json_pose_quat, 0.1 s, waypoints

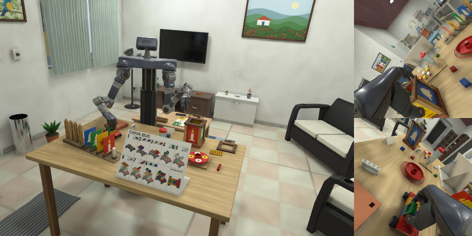R 468 -208 77, 0 0 -100, 37 93 0, 14, tips 15 26 124, 16 67 125, 7 45 63, -10 43 56, -22 42 51. L 346 372 243, 46 15 -87, -87 28 -41, 80, tips 15 1 124, 24 -94 125, 6 -94 126, -10 -40 66, -22 -39 59. Base. Camera 2254 366 906, -93 -3 -37, -5 100 6
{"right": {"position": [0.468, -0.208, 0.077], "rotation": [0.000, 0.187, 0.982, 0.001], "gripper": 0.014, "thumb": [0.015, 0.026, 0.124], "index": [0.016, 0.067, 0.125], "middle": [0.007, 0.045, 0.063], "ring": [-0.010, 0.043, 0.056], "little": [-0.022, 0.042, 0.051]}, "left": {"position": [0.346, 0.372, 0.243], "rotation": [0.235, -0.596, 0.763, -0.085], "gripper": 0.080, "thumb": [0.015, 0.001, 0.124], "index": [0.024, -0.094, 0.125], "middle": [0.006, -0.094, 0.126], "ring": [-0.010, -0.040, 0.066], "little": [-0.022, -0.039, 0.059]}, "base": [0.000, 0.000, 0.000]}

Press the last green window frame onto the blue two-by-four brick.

{"right": {"position": [0.468, -0.208, 0.069], "rotation": [-0.003, 0.186, 0.983, -0.001], "gripper": 0.000, "thumb": [0.017, 0.051, 0.116], "index": [0.019, 0.043, 0.117], "little": [-0.021, 0.041, 0.051]}, "left": {"position": [0.347, 0.371, 0.243], "thumb": [0.015, 0.002, 0.124], "index": [0.024, -0.095, 0.125], "little": [-0.021, -0.039, 0.059]}, "base": [0.000, -0.001, 0.000]}
